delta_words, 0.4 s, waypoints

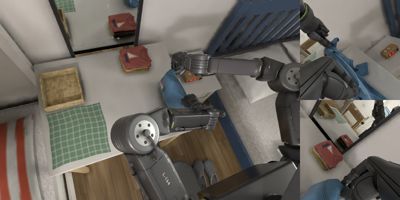R 220 689 472, 8 99 8, -44 -4 90, 1, tips 13 27 105, 22 40 105, 5 42 106, -9 36 47, -18 35 43. L 288 725 297, 12 99 7, 26 4 -96, 0, tips 12 -29 105, 14 -41 105, 5 -38 53, -8 -36 47, -18 -35 43. Base. Camera 1748, 14 91 39, 99 -15 0

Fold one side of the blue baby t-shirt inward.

R left 10 down 6 near 4 tipleft 1 close 1t503526489i493488494m499488492r500499500l500500500 L left 12 down 6 near 4 tipaway 0t503477491i504520490m500500500r500500500l500501500 B500500500
